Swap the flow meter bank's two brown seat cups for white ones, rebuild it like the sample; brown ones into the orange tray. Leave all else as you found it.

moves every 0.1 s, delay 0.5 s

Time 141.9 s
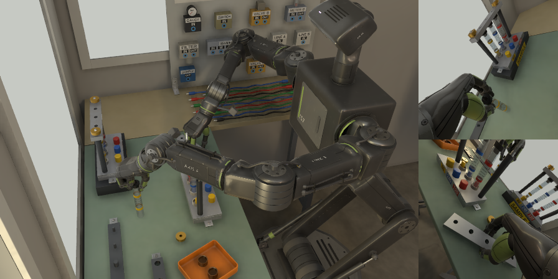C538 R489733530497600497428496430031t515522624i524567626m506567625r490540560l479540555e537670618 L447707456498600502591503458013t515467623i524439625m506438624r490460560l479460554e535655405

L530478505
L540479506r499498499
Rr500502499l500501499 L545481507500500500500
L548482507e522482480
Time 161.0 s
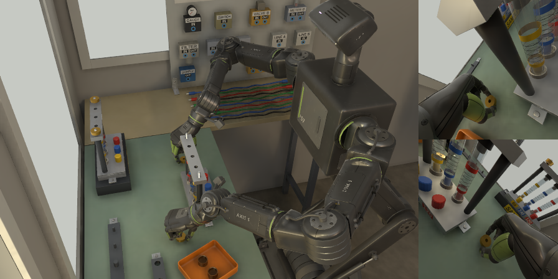C538 R477733517496600497417495444015t515526625i515568626m506543574r490540566l478539560e521672605 L480735433498600501596503471013t515473624i516434625m507455562r490457556l478459551e560663378

Rm500500497r500500497
Rm500500497r500500497l501500497
Rm500500497r500500497
R501497500m500500497r500500497l500500498 L502497500
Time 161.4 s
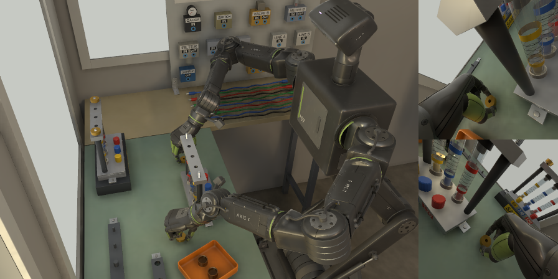C538 R477733517496600497417495444013t515527624i515566625m506543573r490540565l479539559e521672605 L480735433498600501596503471013t516473624i515434625m507455562r490457556l478459551e560663378

R501489500m500500497r500500497l500500498 L502489500
R501479499 L502478501500499500500
R501466496500498500500m500500497r499501498l500501498 L503466503500497500500e503483499
R501456494500496500500 L505456504500495500500e502478500
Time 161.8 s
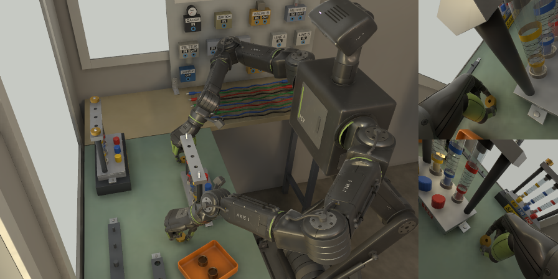C538 R477733517496600497417495444012t515527624i516566625m506544570r490540562l479539556e521672605 L480735433498600501596503471013t516473624i515434625m507455562r490457556l478459551e560663378

R501449493500495500500 L506449505500493500500e502476501
R500447492500494500500m500501498r500501499l500501499 L506445506500492500500e502474502
R501447490500493500500 L506445508500491500500
R501446489500493500500 L507445509500491500500
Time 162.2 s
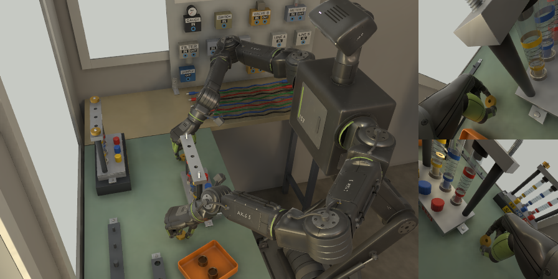C538 R477729517496600497417495444012t515527624i515566625m506544566r491540558l479539553e521670605 L480731433498600501596503472013t516473624i515434625m507455562r490457556l478459551e561662377

R503447486500493500500r500502499l500501499 L509448512500491500500
R505451483500493500500 L511452515500492500500e497473510
R508461477500494500500 L515462521500492500500
R510472472500494500500e486483476 L518473527500492500500
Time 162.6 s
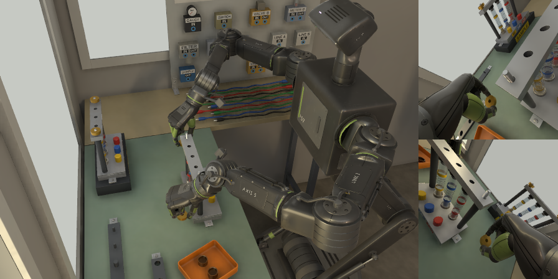C538 R477708514496600497421495439012t515527624i515566625m506544564r490541557l479540552e520662605 L482710435497600501598503481013t516473624i515434625m507455562r490457556l478459551e562651377

R510486472500495500500e487487476 L518487527500493500500t500485496
R509497476500496500500 L515497524500495500500
R506506486 L510506515500497499500
R503509494 L505509506
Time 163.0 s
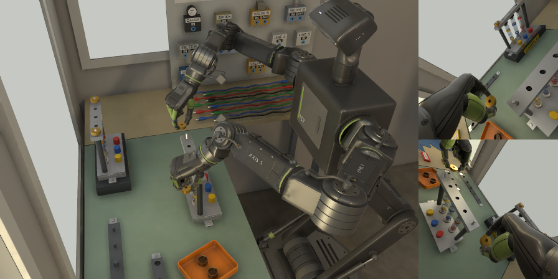C538 R479684507497600497429495430013t515527624i515566625m506545563r490543556l478542551e515652598 L486686441497600500600503496013t516473624i515434625m507455562r490457556l478459551e562638381

R502506499 L502506501
hold
L501499500
R501499500
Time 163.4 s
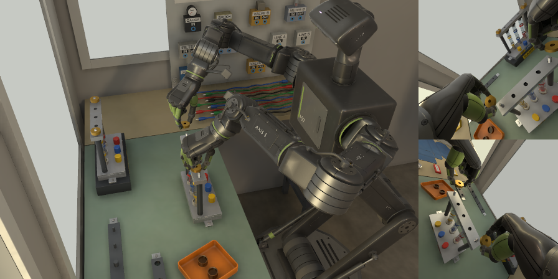C538 R482680496497600497434496425013t515528624i515566625m506545563r490543556l478542550e510649590 L493682451497600500600503505013t515473624i515434625m507455562r490457556l478459551e558633386

hold
hold
hold
hold
